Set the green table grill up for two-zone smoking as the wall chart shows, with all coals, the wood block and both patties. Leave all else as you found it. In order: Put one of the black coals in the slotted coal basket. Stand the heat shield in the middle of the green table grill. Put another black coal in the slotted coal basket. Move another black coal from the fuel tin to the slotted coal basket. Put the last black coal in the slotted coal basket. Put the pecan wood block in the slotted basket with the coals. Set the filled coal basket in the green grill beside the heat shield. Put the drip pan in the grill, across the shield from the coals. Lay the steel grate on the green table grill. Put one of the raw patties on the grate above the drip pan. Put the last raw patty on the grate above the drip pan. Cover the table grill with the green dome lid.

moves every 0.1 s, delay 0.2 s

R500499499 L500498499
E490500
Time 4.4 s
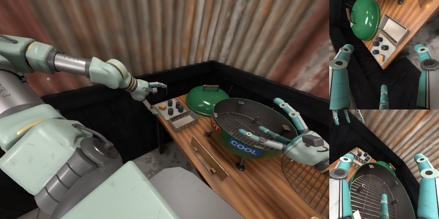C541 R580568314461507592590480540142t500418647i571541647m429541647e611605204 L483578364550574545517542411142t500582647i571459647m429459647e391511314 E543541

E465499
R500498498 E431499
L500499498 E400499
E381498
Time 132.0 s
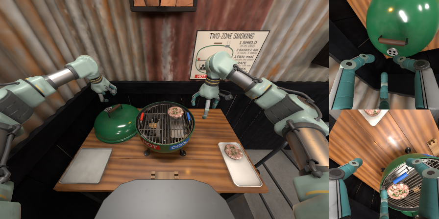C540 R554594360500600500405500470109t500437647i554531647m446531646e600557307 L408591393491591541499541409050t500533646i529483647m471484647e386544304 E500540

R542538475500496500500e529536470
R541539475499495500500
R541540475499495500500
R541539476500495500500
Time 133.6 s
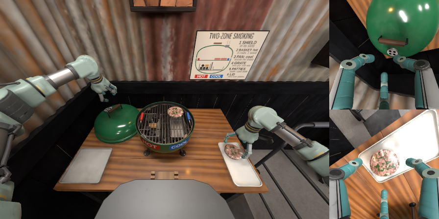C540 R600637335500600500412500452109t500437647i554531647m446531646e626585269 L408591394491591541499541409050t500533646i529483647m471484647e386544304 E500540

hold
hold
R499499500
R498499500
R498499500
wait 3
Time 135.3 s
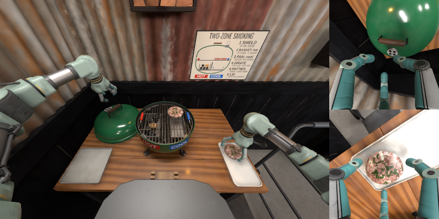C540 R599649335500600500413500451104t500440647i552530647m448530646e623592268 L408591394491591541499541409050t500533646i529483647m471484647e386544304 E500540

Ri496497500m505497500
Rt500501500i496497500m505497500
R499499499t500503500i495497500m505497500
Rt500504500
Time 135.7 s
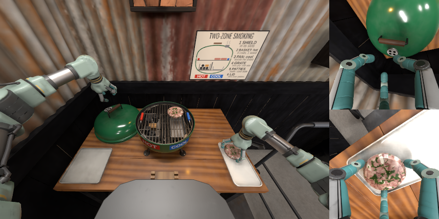C540 R599652335500600500413500451096t500443647i550528646m453527646e623593268 L408591394491591541499541409050t500533646i529483647m471484647e386544304 E500540

Rt500505500
hold
R500499499t500501500
Ri499500500
Rt500502500i496498500m503498500
Rt500506500i492496500m507496500
R500498499
R499491499
R498482500
R493470501500499500500
R488460502500498500500
R482451503500497500500
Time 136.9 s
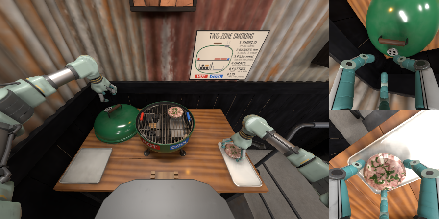C540 R599649335500600500413500451094t500444647i549528646m454526646e624590269 L408591394491591541499541409050t500533646i529483647m471484647e386544304 E500540

R479444504500497500500
R477441505500496500500
R477440505500496500500
R477441505500496500500e493471526
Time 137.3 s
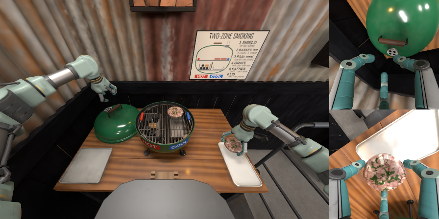C540 R592631337500600500415500448094t500444647i549528646m454526646e625580275 L408591394491591541499541409050t500533646i529483647m471484647e386544304 E500540

R476441505500497500500
R474442505500496500500
R471444505499496500500
R462453505499495500500e482460530
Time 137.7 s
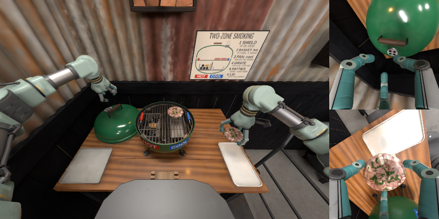C540 R584609339500600501417501444094t500444647i549528646m454526646e623568284 L408591394491591541499541409050t500533646i529483647m471484647e386544304 E500540

R452465506500495500500e476464532
R444481506500495500500e472475532
R441492506500495501500
R439502506500494501500
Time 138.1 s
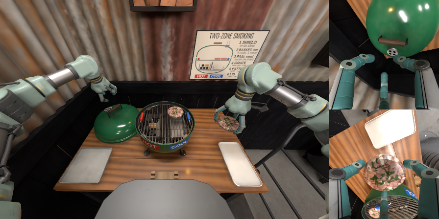C540 R569593341501600500421501439094t500444647i549528646m454526646e615554295 L408591393491591541499541409050t500533646i529483647m471484647e386544304 E500540

R438504506500494501500
R438505505500494500500
R439505505500495500500
R441506505501495500500e451508527
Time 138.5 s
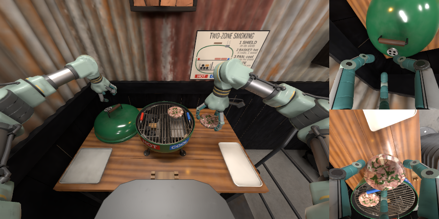C540 R546594344500600500426500433094t500444647i549528646m454526646e600552307 L408591393491591541499541409050t500533646i529483647m471484647e386544304 E500540

R444505505501496501500e452509523
R451505503500496501500e457509518
R460502503500496501500e462506514
R471502501
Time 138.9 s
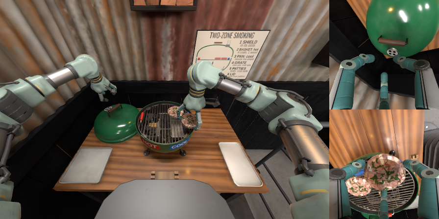C540 R524596346500600500430500428094t500444647i549528646m454526646e583553316 L408590393491591541499541409050t500533646i529483647m471484647e386543304 E500540

R481501501501498500500
R491499500
hold
hold
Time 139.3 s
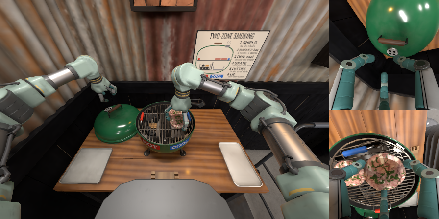C540 R513598347500600500433500426094t500444647i549528646m454526646e575555319 L408591393491591541499541409050t500533646i529483647m471484647e386544303 E500540

hold
hold
hold
R502499498
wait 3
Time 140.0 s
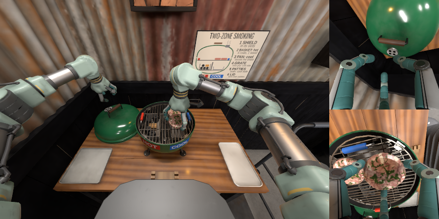C540 R513598347500600500433501426094t500444647i549528646m454526646e575555319 L408591393491591541499541409050t500533646i529483647m471484647e386544304 E500540

R501506500
R501514500
R501520500
R502518500500500501500
